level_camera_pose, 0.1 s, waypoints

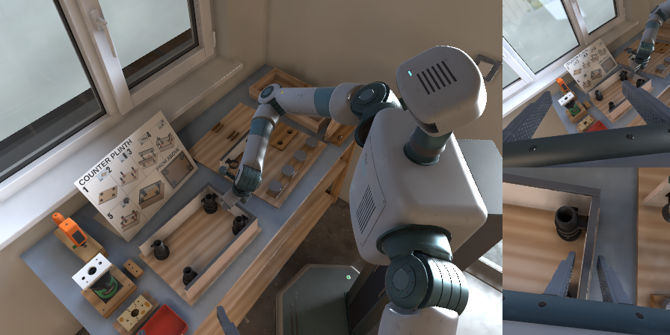R -80 1135 727, -28 93 24, 65 0 76, 40. L -117 659 165, -41 41 82, 91 21 35, 128. Base. Camera 1205, 0 78 62, 100 0 0
R480784432472593524565500576040 L471665291459541582591521535128 B500500500

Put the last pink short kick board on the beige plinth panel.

R480776432472593524565500576040
